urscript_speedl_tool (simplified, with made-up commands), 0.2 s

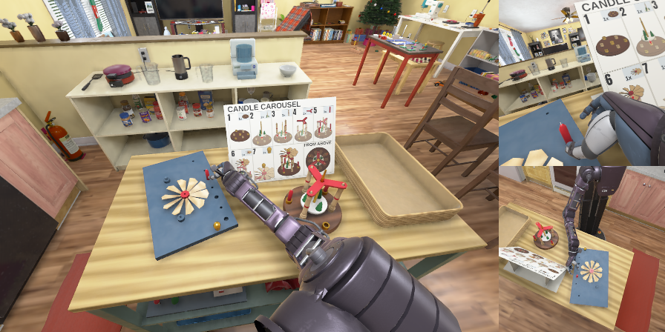R -137 570 552, -74 60 31, 38 0 92, 28, tips 13 12 105, 13 67 105, 5 37 62, -8 34 55, -18 33 50. Base. Head -43 44. Camera 641, 0 70 72, 100 0 0

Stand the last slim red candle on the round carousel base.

speedl(in_tool([-0.002, -0.001, 0.008, 0.00, 0.00, 0.00]), a=5)
rq_move(168)
set_thumb([0.000, 0.000, 0.000])
set_index([0.000, 0.000, 0.000])
set_middle([0.000, 0.000, 0.000])
set_ring([0.000, 0.000, 0.000])
set_little([0.000, 0.000, 0.000])
set_base([0.000, 0.000, 0.00])
set_head([0.00, 0.00])
